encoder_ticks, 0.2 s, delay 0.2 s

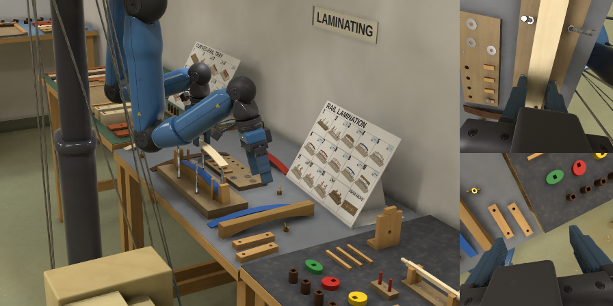R joints 40 -5 133 0 -112 -40, 339 -434 252, 21 -17 -96, -2 -98 17, 94. L joints -39 -15 127 0 -111 -37, 280 57 172, 2 -1 -100, -97 -25 -2, 29. Torso joints 844. Base. Camera -126 -1985 935, 22 91 -36, 97 -24 1
2505,1988,3559,2049,776,1590,94,1609,1878,3498,2046,782,1627,29,844,0,0,2048

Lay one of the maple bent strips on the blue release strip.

2505,1987,3559,2050,776,1590,94,1563,1881,3441,2049,823,1673,0,844,0,0,2048
